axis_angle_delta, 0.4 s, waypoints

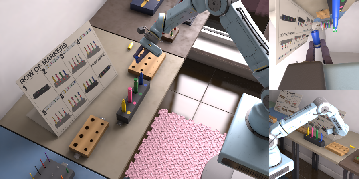R 659 -41 154, 28 87 -42, -96 28 -6, 16. Base. Camera 219 863 1207, 27 -55 -79, -89 -45 0

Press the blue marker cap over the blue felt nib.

position: -4.4 3.7 3.0; rotation: 0.76 -0.16 -0.63 19.9; gripper: 0.0
base: 0.0 0.0 0.0
